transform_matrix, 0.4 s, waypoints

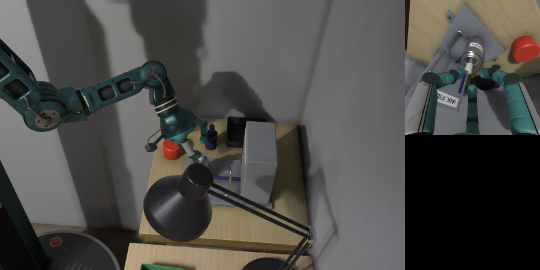R 468 264 925, 38 24 -89, -44 89 5, 32, tips 0 -25 152, 21 12 152, -20 12 152. Base. Camera 686 -498 1804, -18 67 -72, 96 28 3
matrix: -0.812 -0.445 0.378 0.468 -0.377 0.894 0.241 0.264 -0.446 0.053 -0.894 0.925; gripper: 0.032; thumb: 0.000 -0.025 0.152; index: 0.021 0.012 0.152; middle: -0.020 0.012 0.152
base: 0.000 0.000 0.000

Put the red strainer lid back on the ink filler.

matrix: -0.399 -0.858 0.324 0.399 -0.841 0.483 0.243 0.297 -0.365 -0.176 -0.914 0.922; gripper: 0.078; thumb: 0.000 -0.047 0.153; index: 0.042 0.024 0.153; middle: -0.041 0.024 0.152
